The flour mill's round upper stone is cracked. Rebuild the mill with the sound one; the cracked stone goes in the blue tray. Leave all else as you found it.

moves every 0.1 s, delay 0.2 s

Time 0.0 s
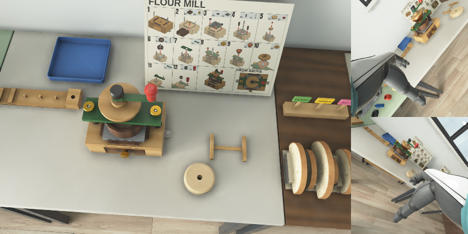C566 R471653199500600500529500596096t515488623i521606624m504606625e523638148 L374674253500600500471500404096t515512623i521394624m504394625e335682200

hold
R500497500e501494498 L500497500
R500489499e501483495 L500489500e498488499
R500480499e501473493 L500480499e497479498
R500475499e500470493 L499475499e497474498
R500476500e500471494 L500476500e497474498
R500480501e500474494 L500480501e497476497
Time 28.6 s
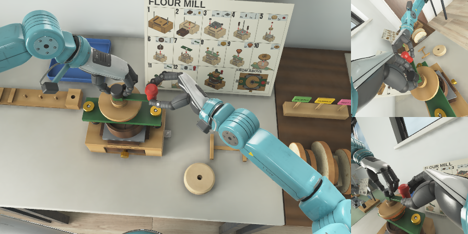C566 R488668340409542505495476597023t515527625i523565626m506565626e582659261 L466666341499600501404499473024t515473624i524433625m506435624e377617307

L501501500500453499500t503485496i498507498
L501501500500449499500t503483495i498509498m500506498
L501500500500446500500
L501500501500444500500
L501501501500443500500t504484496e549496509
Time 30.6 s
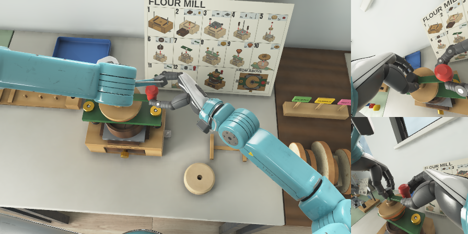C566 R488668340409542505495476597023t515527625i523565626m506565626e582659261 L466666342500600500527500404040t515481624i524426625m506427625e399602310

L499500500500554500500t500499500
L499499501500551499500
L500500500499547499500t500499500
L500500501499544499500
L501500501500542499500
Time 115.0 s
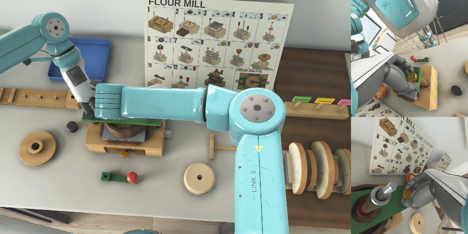C566 R488689339500600501580499560021t516529624i523565624m506565624e536627304 L443689342500600499440501580028t515475624i524432626m507432625e390629310

Rt504539481i498482493m499481491 Lt502480493i499512496m499510496
R501500500500495500500t503533486i499485495m499484494 L500500501500495500500t503467487i497518494m499516493
R501500501500480500500t502526490i499489496m499488495 L500500501500480500500t504466485i497519493m499517492e479497496
R501500501499463500500t500519494i500492498m500491497 L500500500501464500500t505466485i497521493m499518493
R501501501500451500500t500513496i500495499m500494498e538486491 L500500500501451501500t505468486i497520493m499516493
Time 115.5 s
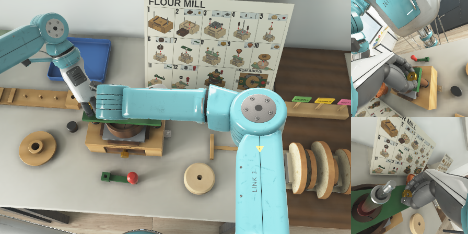C566 R488689339500600501573500569021t516529624i523565625m506565625e539626304 L443689343500600499431500573021t515470623i524434625m506434624e387628310

R501501501500446500500t499510498i500497500m501496499 L500500501500446500500t505470488i497519494m500515495
R501500501500447500500t499509498i500498500 L500500501500448499500t504475491i497515495m500510496e460485482
R501500501500450500500t499511497 L500500501500451499500t503481494i498512497m501507498e473474487
R501501501500458500500t500513496i499497499m500495498 L500500501500458499500t502486496i498509497m500504498
R501501501500466500500t500515496i499496499 L501500501500467499500t501489497i498508498m501503499
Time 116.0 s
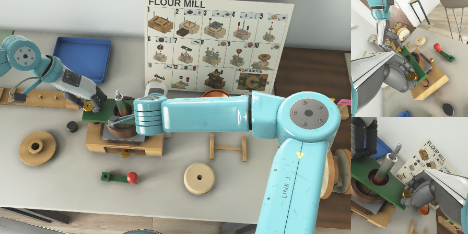C566 R488689339500600500493500600023t516527624i524565625m507566625e559620298 L443689343499600500400499492021t515471624i524434625m506436624e366621301

R501501501500471500500t500517495i499494498m499493497 L501500501500472500500t501492498i498506498m500501499e501475499
R501501501500472500500t501522493i499491498m499490497e511490493 L501500501500473500500t501491498i499507499e507471501
R501501501500472500500t501524492i499490497m500489496e505483496 L501501500500473500500t501487497i499508498m500503499
R501501501499471500500t501526491i499489497m500488496 L500501500500472500500t502480494i498511497m500506498
R500501501499471500500t501525492 L500501501500471500500t503479493m500507498
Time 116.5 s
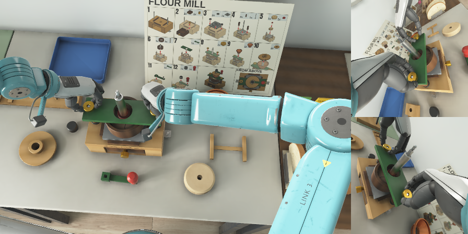C566 R488689339501600500442500581022t516528624i524565625m506565625e566615294 L443689342499600500418499442023t514473624i524435625m506435624e366608300

R500501501500471501500t500523492i498490497m499489496 L500500502500471500500i498511497m500508498
R501501502500471501500t500521493i498492497m499490496 L501500502500471500500t505481494m500507498
R500501502500471500500t500518494i499493498m500492497e503522500 L501500502501470500500t505482495m500506498
R500501502500471500500t499515496i499494499m500493498e504536499 L501500501501470500500t504483495i498510497m500505498
R500500502500470501500t499515496i499495499e499539500 L501500501500470500500t504485496i498508498m500503499
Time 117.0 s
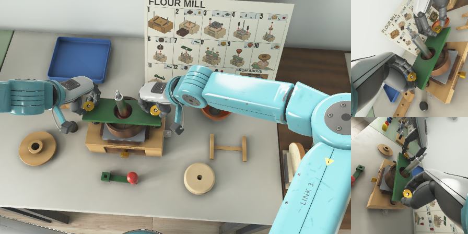C566 R488689339501600500409501542022t516528624i524565625m506565625e566615294 L443689342500600500457499410022t514472624i524435625m506436624e367614302

R500501502500462500500e488537505 L501501502500462500500t504487497i498507498m500502499
R500501501500451500500t499513496m500494498 L501501502500452500500t504488498m500502500e539507517
R500501502500444501500t499512497i500496499m500495498 L501501502500445501500t504489498i499506499
R500501502500442501500m500494498 L501500502500443501500i499505499m500501500e547511514
R500501501500446501500t499514496i499494498 L500500501500446501500t504489498i500503499
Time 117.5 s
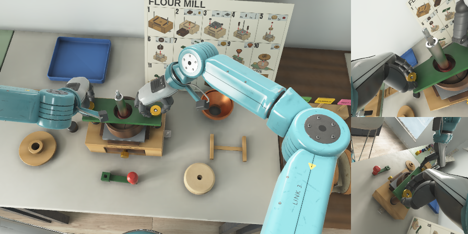C566 R488689339501600500405501469023t516528624i524565625m506566625e556631298 L443689342500600500530500405023t514474625i523436625m506436625e382617309

R499501501500453500500 L500501501500452501500t504491498m501500500e537510506
R499501501500467500500t499506498i499497499m500497499 L500501501500466501500t502496500i500501500m500501500
R499500501500482499500t500499500i500501500m500501500 L500500501499483501500t500501500i499500500
R499501501501505499500t500499500i501501500 L500500501499505501500i500499500m499500500e498495500
R499501501501527500500t500499500i500502500m500502500 L500501500499527500500t500502500i500498500m500499500
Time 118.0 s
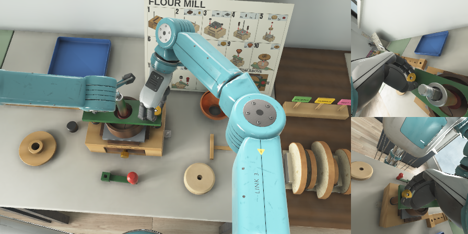C566 R488689339500600500446500416024t516527624i524566625m506566625e534631304 L443689343500600500584500446024t513475625i524436625m506435625e397622312

R500501500500543500500t500498500i500502500m500502500e550500488 L500501500499543500500t500502500i500497500m500497500
R500500500500552500500t500496500i500504500m500504500 L499500499500552500500t500503499i500495500m500496499e461486492
R500499500500557501500t500492500i500509500m500508500 L499500499500556500500t501508499i500490500m500491500
R500500500501558501500t499494500m500509500e548487477 L499500499499557500500t501506499e453489484
R500500500501551501500i500505500e533478483 L500500500499551500500t501503500
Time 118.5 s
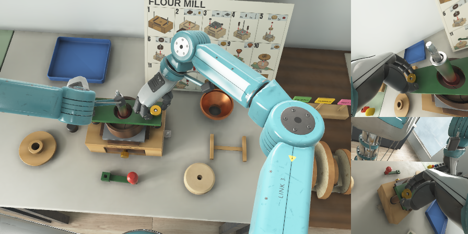C566 R488689340502600500403502475033t516523624i524571625m506571625e557630298 L443689343499600500525500403034t514480624i524430625m506430625e382615309

R500500500501541502500t499498500m500502500 L499499500500542499500t501499500
R500500500500536502500i500499500m500499500 L499501500500536499500
R500500500500534501500m500498500e504475498 L499500501499533500500e483491490
R500500499500533500500 L500500501499532500500
R500500499500532500500e500491500 L500500500499532499500e499480497
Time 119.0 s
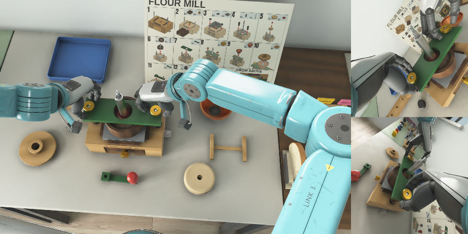C566 R488689340501600500413501549042t515518624i524576625m506576625e568619293 L443689343499600500451499413042t515482624i524425625m506425625e367612302

R500500500500532501500 L500501499499532499500
R500499501500530501500 L500500501500529500500
R500500501500527501500 L500499502501526500500e501503501
R499499501501525500500 L500499502500524500500m501499500e489526498
R499500500501524500500 L500501500499524499500
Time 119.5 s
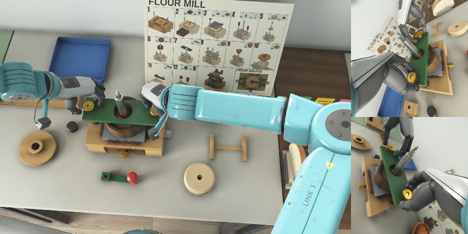C566 R489689340500600500450500587042t515518624i524575625m506575625e566620293 L443689343499600500413499450042t515482624i524425625m506425625e368604301

R499499500500525500500e486502508 L500500499500526499500e493536500
R500500500499533500500 L500500499500534500500e501542502
R500501501500543500500 L499501500500543500500
R500502501500550500500 L499501500500551500500
R500500500500554500500e454511517 L501500500500555500500m500501500
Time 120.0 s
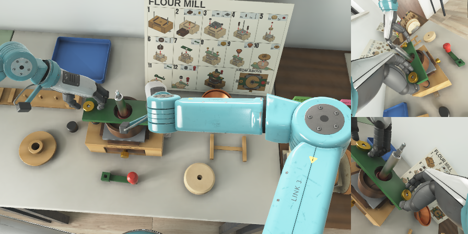C566 R488689340500600500505500600042t515518624i524575625m506575625e557623298 L443689343499600499400499504042t515482624i524425625m507424625e367624302

R500500499500553499500t500506500i500495500m500494500 L502500500500554500500t500494500i500506500m500506500
R500500499500548499500t500510500i500489500m500489500e459510510 L501500500500549500500t500489500i500511500m500511500
R500500499500534499500t501512498i499495499m500495498 L500500500500534500500t501488498i500506499m499505498
R499500499500516500500t500500501i500499500m500499500e487501502 L500499500501516501500t500501500i500501500m500501500
Rt500497500i500497500m500498500 Lt500502500i500501500m500501500
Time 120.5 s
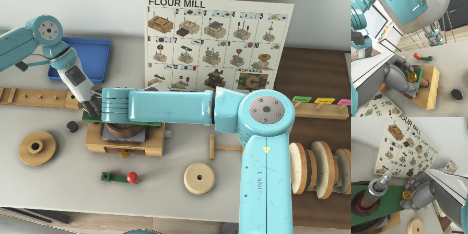C566 R488689340500600501578500563027t515525624i524567625m506567625e537628304 L443689343501600499438502578026t515473624i524432625m507432625e389629310

Rt501513497i499493499m500493499 Lt501484496i499510498m500510498
Rt503531489i498484496m499485495 Lt504466487i498519494m499518493
Rt506544479i497479492m499480490 Lt505458480i497523491m499521490
Rt506541480 Lt505461481i497522492
R501500501t505539481i497480492m500480491 L499500501i496522492
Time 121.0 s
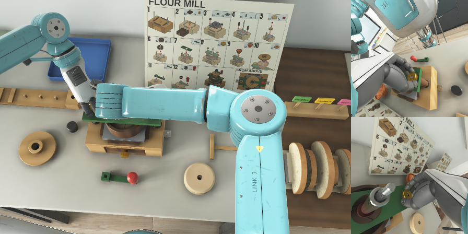C566 R488689339500600501580500560021t515529623i524565625m506565624e536628304 L443689343500600500441500581021t515470623i524434625m507435624e390629310

Rt504535484i497481493m500482492 Lt505465484i496520493m498519492
Rt503529488i498485495m499486494 L499501501t504471488i497517495m498515494
Rt502523492i498489497m499489496 Lt503477492i498514496m498512496
Rt502517495i499492498m499492498 Lt502482494i499512497m499510497
Rt501512497i499494499m500494499 Lt502486496i498509497m499508497
R501501501500496500500t501507498i499497499m500496499 L499501501500496500500t502491498i499507498m500506498
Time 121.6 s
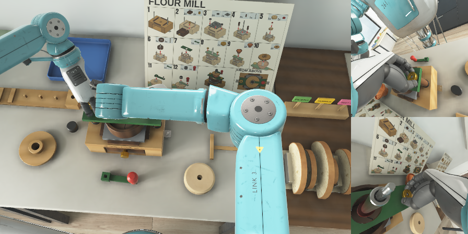C566 R488689339500600501580500560021t515528624i524565625m506565625e536628304 L443689343500600500441500581022t515471623i524434625m506434625e390629310

R500501501500481500500t500506499m500497499 L499501501500481500500t501493498i499506498m500505498
R500501501500465499500t500505499i499498499m500498499e526488496 L499501502500465501500t501490498i499508498m500506498e464497490
R500501501499453499500t500510498i500497499m500497499 L498501502500452501500t502483495i498511497m499509496
R500501500499447500500t501517495i499493498m500494497 L499501501500446500500t503476492i497515496m499513495e450491481
R500500500500447500500t501524492i499490497m500491496 L499501501501447499500t503474490i497516495m499514494
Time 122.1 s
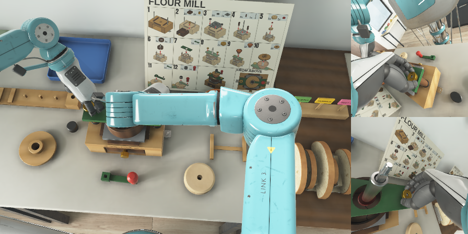C566 R488689340501600500547499588023t516526624i523565625m506564625e546624302 L443689343499600500412499548022t516471624i525433625m506434625e378628307

R500501500500450500500t501525492i498489497m500490496e539489483 L499501502501450500500t503475491m500513495e469478485
R500500501500457501500t501525491i498488497m500489496 L499501502500456499500t502476491
R500500501500464501500 L499501502500464499500t501477492i498515496m500511496e489474493
R500501501499468500500t501523492i499489496m500490496 L500501501500468499500t500479493i498513497m500509497
R500501501499470500500t500519494i499490497m500491497 L500501501501470500500t499482494i498511497m499507498e503475500
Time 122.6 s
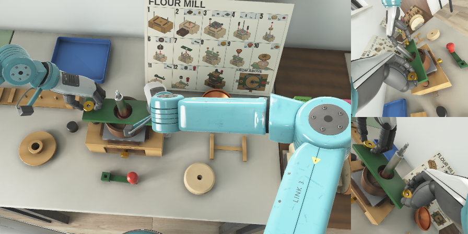C566 R488689339500600501468499595021t516528624i524565625m506564625e563619295 L443689343499600499405499468021t517471624i524434625m506436624e364618300

R500501501499470500500t499516495i499492497m500493497e505483496 L500501501500471500500t499485495i498509497m500506498
R500501501500470500500t499514496i499494498m500494498 L500501501500471500500t498489497i498507498m500504499
R500501501500471500500t499512497i499495499m500495498 L499502501500470500500t499490497i499506498m500503499
R500501501500472500500 L499501501501470500500t500488497m500504499
R500501501500471500500t500514496i498493498m500494498 L500501502501470500500t501485496i499508498m500506498
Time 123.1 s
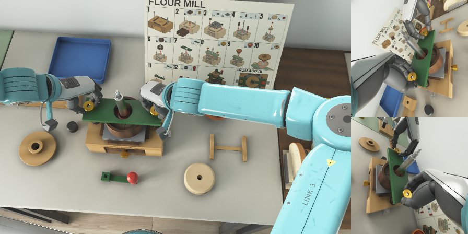C566 R488689339501600500424500564022t516528624i524565625m506564625e566612293 L443689342499600499434499424023t515472624i524434625m507435625e364613300

R500501501500471500500t500515496m500493498e502525500 L500501502501470500500t502479494i498511497m499508497e511507508
R500501501500471500500e502537500 L500501502500470500500t502477493i498511497m499509497
R500501501499468500500t499516495i499492498e495542502 L500501502500468500500t502476492i498512497m499509497
R500501501499458499500e482539508 L500501502500459501500t502477493i498511497
R500501501500448500500 L499501502500449501500t503478493i498510497m500508497
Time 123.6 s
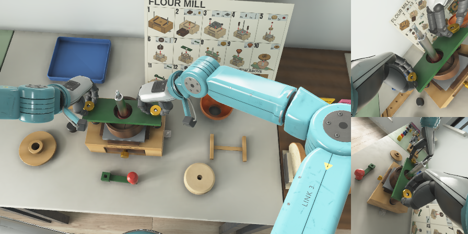C566 R488689339500600501402500517022t516528624i524565625m506564625e566624294 L443689342500600499483499401022t514473624i524436625m506437625e370617304

R500501501500443500500m500493497 L500501502501444501500t503480495i499509498m500506498e546512516
R500501501499444499500 L500501502501444501500t503484495i499507498m500504498
R499501501499449499500 L500501502501448501500t503486497i499505499m500503499e542510509
R499501500500457499500t499511497i499494498m500495498e450495514 L500501502500457501500t503491498i499502499m500502499e536500506
R500500500500472499500t500503500i500498500m500499500 L500501502500473501500t501497500i500501500m500501500e523493503
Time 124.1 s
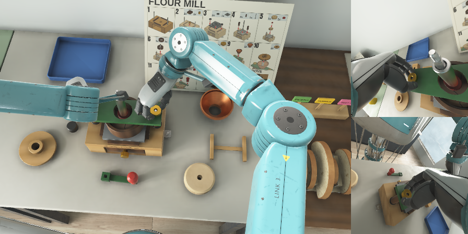C566 R488689340499600500428500431021t516528624i524565625m506564625e543632302 L443689342500600500569499428022t513474624i524437625m506437625e391623311

R500500500500491499500t500499500i500501500m500501500 L500501502500491500500t501500500i500499500m500499500e510489501
R500501500500515499500t500499500i500502500m500502500 L500501501500514500500t501501500i500498500m500499500e493485499
R500501501500534499500t500499500i500502500m500502500 L500501501500534500500t502501500i500497500m500498500
R501501500500547499500t500498500i500502500m500503500e553500486 L500501501500548500500t501501500i500497500m500497500
R500500500500554500500t500494500i500506500m500507500 L499501500500555500500t501504499i500493500m500493500
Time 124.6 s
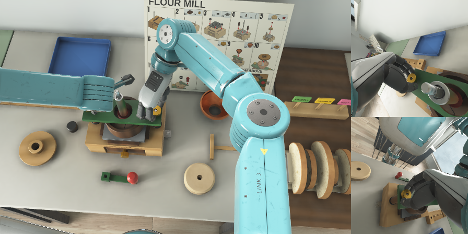C566 R488689340500600501428501431026t516526624i524568625m506567625e542631302 L443689343500600499569500428027t513477625i524435625m506435625e393617311

R500499499500558501500t500493500i499509500m500508500 L499500499500558500500t501506499i500491500m500491500
R500499500500556501500i499507500e542480480 L500499499500556500500t501506499e454491483
R500499500500547501500i500503500 L500500499500547499500t501502500
R500500500500538501500 L500500499500538499500
R500500499500533501500e508476495 L500500500500534499500e481492489
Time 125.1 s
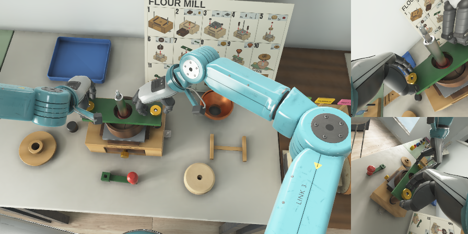C566 R488689340501600500402501518041t516519624i524576625m506575625e565624294 L443689343499600500482500402044t515484624i524425625m506426625e372613304

R500500499500532501500e502472498 L500500500499533500500t500499500m500499500
R500500499500531500500 L500500500499532500500
R500500499500531500500 L499500500499531499500
R500499501500531500500 L499500500500531499500
R500500501501530501500 L500499501500528500500e505492501
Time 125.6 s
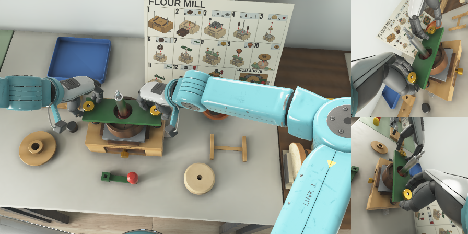C566 R488689339501600500427501569042t516519624i524576625m506575625e567615293 L443689343499600499430499428043t515482624i524425625m506424625e367607301

R500500500501527501500 L501499502501526500500e497509500
R499499501500525500500 L501500500500525500500e490529499
R499499501500525500500 L500500499500525500500
R499501500500529500500e484504510 L499501500500529500500e498539501
R500501500500538500500 L500500500500539500500e506543504
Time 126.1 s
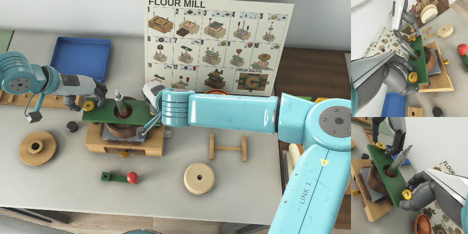C566 R488689340500600500469500595042t516519624i524576625m506575625e563619295 L443689343499600500405499468043t515482624i524425625m506424625e365614300

R500501500500546500500 L499501499499547500500
R500500501500552500500 L500501500499553499500
R500500500500555500500t499503500i500497500m500498500e455512515 L501500501500555499500t500498500i500502500m500502500
R500500499500552499500t499505500i500492500m500492500 L501500500500552500500t500492500i500508500m500508500
R500500499500544499500i500489500m500490500 L501499500501544501500t500498500i500502500m500502500
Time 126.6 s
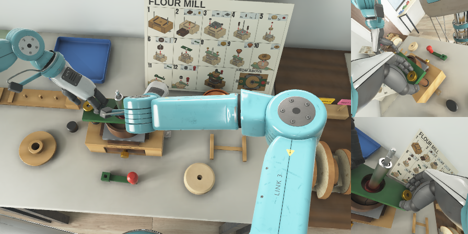C566 R488689340499600500549500587041t516519624i524575625m506575625e546624302 L443689343500600499413501549042t515482624i524425625m506425625e377629307

R500501499500526499500t500504500i499495500m500495500 L501500500501527501500t501488498i500505499m500505499
Rt500504500i499496500m500496500 Lt500500501i500502500m500502500
R499500500500501500500 L499500500t500498501i500504501m500504501
Rt500504500i500498500 L499500500500500501500t500500501i500503501m500503501
R500500500t501515496i499493498m500493497 Lt500496500i500504500m500504500
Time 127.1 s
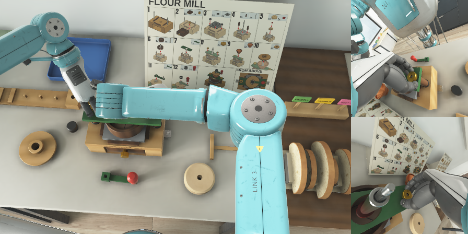C566 R488689340500600501580499560026t515525624i523566625m506566625e536628304 L443689343500600500440500580030t515476624i524431625m506431625e390630310

Rt503530489i498485495m500485494 Lt501485496i499508498m500507497
Rt504535485i498482493m499483492 Lt503470489i498515495m499514494
R500500501500491500500t503529489i498485495m499486494 L499500501501491500500t504467486i498517494m499516493e490496499
R500500501500475500500t503528490i498485495m499486494e517488498 L499500501501474500500t502476491i498513495m500512495
R501500501500459500500t502524491i498487496m501488495 L500500501501459501500t502476491i498515495m500514495
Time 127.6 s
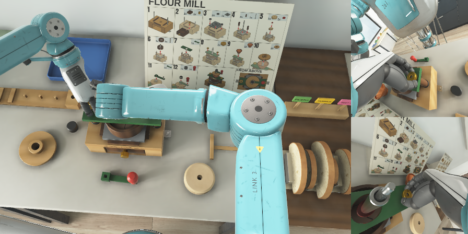C566 R488689339500600500577500564021t515528624i524564625m505564624e537628304 L443689343500600499437500578021t515469623i524434625m505434625e389629310

R501500501500449500500t501519494i499490497m501491497 L500500501500449500500t502477492m500513495
R500500501500446500500t501514496i499493498m501494498 L500500502500446500500t502479493i498513497m500512496e454490481
R500500501500449500500t501511497i499495499m500496499 L500500502500448500500t502482494i497511497m500510496
R500500500500453500500t500508498i499497499m500497499e534489484 L500500502501452499500t502484495i497510497m500509497e474474487
R500500500500459500500t500506499 L500500502501460499500t501487496i498508498m500507498
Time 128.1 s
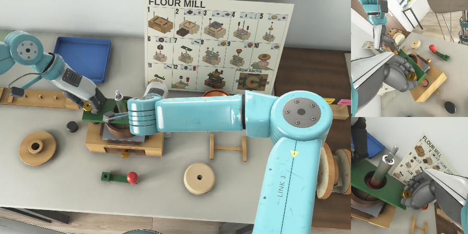C566 R488689339500600500504500600022t515527624i524564625m506565625e556621299 L443689342498600499400498504021t516470624i525434625m506434625e367625302

R500500501500465500500t500507499i499496499 L499500502501466499500t500489497i498507499m500505499
R500500501499469500500t500512497i499493498m500494498 L500500502500469499500e499475498
R500500500499470500500t501518495i498491498m500491497e509487494 L500500501500470499500i498507498
R500501500499471501500t501517495e505483496 L500501502500471500500i499507498
R500501500500471501500 L500501502500470500500t499489497i499506498m500504498
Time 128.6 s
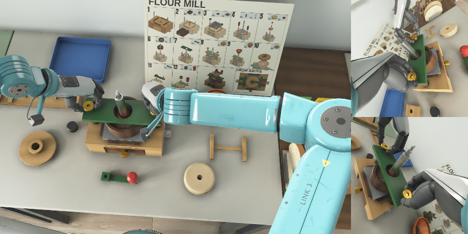C566 R488689339501600500444500583022t515527624i524564625m506565625e566616294 L443689342499600499417499445022t516472624i524434626m507435625e364613299

R500500500500471500500t501515496m500492497 L499500502501470500500i499505499m500503499
R500500501500471499500t501513497i499492498m500493498 L499500502501470500500
R500501501500471500500t501512497i499493498e504520499 L500500502501470500500t500486496i499506498m500504498
R500501501500470500500t501511497i499494498m500494498e506537498 L500500503501469500500
R501500501500469500500t500510498i499495499m500496499e500540500 L500500503501469501500
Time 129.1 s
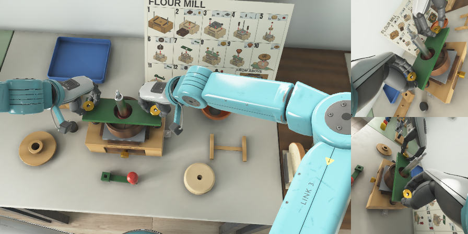C566 R488689339501600500410500544022t516527624i524564625m507564625e566614294 L443689342500600499456499410022t515472624i524435625m507435625e365617301

R501501501500463499500t500508498i499496499e488537505 L499500503500463501500t502484496m499505499e526503514
R500501501500453500500t499507499m500496499 L499500503500452501500t503480494i498507498m499506498
R500501501500445500500t499506499m500496499 L499500503501445501500t503479494i498508498m499507498
R500501501500442500500t499505499i499496499m500497499 L499500503501443501500m500506498e548511515
R500501501500446499500 L499500503501446501500t502480494i499507498m500505498
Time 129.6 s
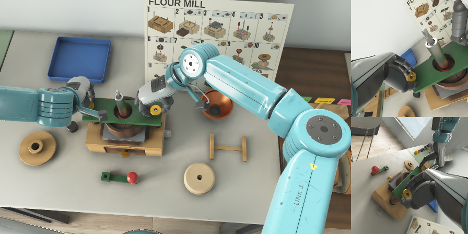C566 R488689339500600500404500471023t516527625i524565626m507565626e557631298 L443689342500600499528499404022t515473624i524436625m506436624e380621308

R500501501500452499500t499504499i500497499m500498499 L499500502501451501500t502482495i499505499m500504499e542500508
R500500501500465499500t500502500i500499500m500499500 L499500502501464501500t502491498i500502499m500502499e532492505
R500500501501481499500t500501500i500501500m500500501 L499500502501481501500t501500500i500499500m500501500
R500501501501503498500t500499500m500501500 L499500502501503501500t501501500i500499500m500499500
R500501501500525498500t500499500i500502500m500502500e528498494 L499500502500525500500t502501500i500498500m500499500
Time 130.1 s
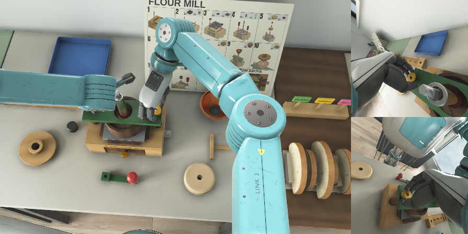C566 R488689339499600500447499415025t516526625i524565626m507566626e535631304 L443689342500600499584500446023t513474624i524436625m506436625e397621312

R501501501500543499500t500498500i500502500m500502499 L499500501500542500500t502501500i500497500m500498500
R501500501501552500500t500497500i500504500m500504500 L499500500500552500500t501502500i500496500m500497500e462486492
R500500500501557501500t499492500i499510500m500509500e556495479 L499501500500556500500t500506499i500492500m500491500
R500500500500558501500t499494500i500508500 L499500500500558500500t500506499i500492500
R500499500500553501500e536479482 L500499499500553500500
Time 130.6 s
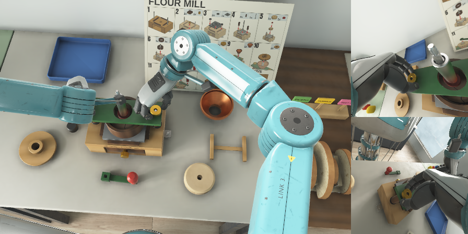C566 R488689340501600501404502472034t516522625i524571626m507571626e557630298 L443689343499600499528500404033t515479624i524431625m506432625e382615309

R500499500501544501500i500500499m500501499 L500500499500544499500t500501500m500497500
R500499500501537501500 L500500500500538499500t500499501i500499501e478492488
R500500499500534501500e505476497 L500500500500535499500
R500500499500532501500 L500500499499533500500
R499499499500531501500e499492500 L500500499499532500500e498482496
